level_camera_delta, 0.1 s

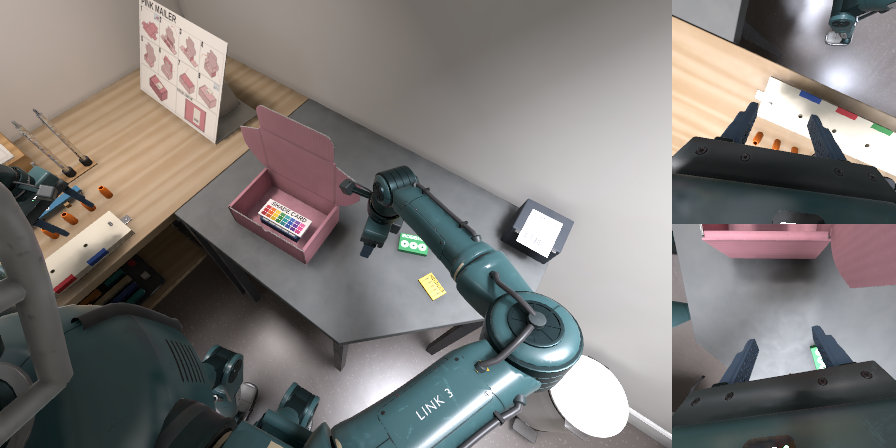R 78 656 346, -11 99 5, 32 -1 95, 76. L -601 632 385, 14 99 9, -45 14 -88, 70. Base. Camera 1594, 0 87 50, 100 0 0

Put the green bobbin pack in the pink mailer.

R553500513498495494500 L500500500500500500500
